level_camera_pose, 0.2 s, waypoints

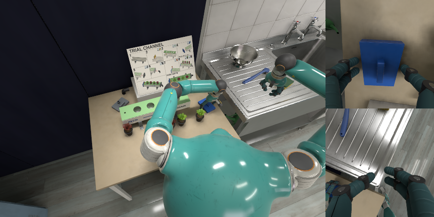R 560 669 594, 26 95 18, 72 -7 -69, 18, tips 0 -18 145, 12 17 146, -12 17 146. L 289 914 690, -10 98 18, -87 0 -50, 84, tips 0 51 146, 12 -50 146, -12 -50 147. Base. Camera 933, -2 81 59, 100 2 0
R640667398526595518572493431018t500500500i500500500m500500500 L572729422490598518413500450084t500500500i500500500m500500500 B500500500

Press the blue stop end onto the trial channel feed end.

R640667398525595518572494431018i500499500 L572729422489598518413500450073t500492500i500508501m500507500
